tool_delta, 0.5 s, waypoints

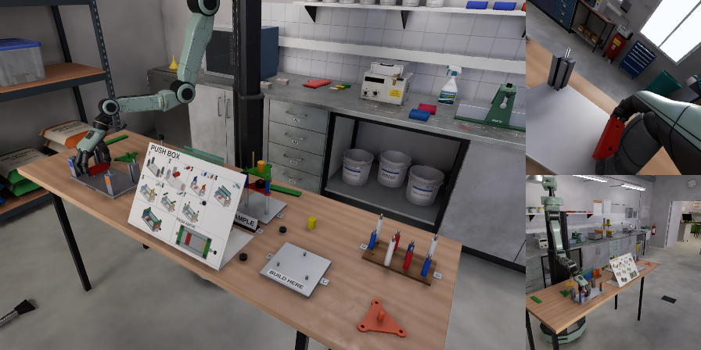R -695 681 1241, 0 100 0, -55 0 -84, 78, tips 20 8 149, 31 105 150, 8 105 150, -14 51 68. Base. Camera 734, 1 49 87, 100 -2 0

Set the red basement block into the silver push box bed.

R506498507500500500485t501519499i499491500m500489499r500500500 B500500500
